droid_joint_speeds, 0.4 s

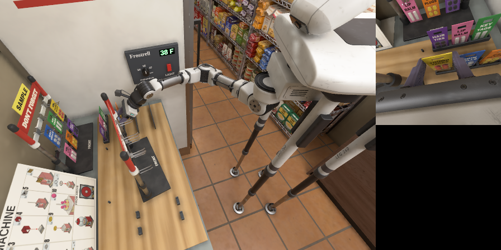R joints 51 82 -81 97 62 -54 28, 927 36 1020, 71 29 -64, 38 -92 0, 55. Torso joints 668. Base. Camera 529 583 1683, 5 -62 -78, -100 -6 -1

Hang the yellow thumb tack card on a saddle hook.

[0.17, 0.15, 0.16, 0.51, 0.13, -0.22, 0.20, 0.52, -0.003, 0.000, 0.000, 0.000]
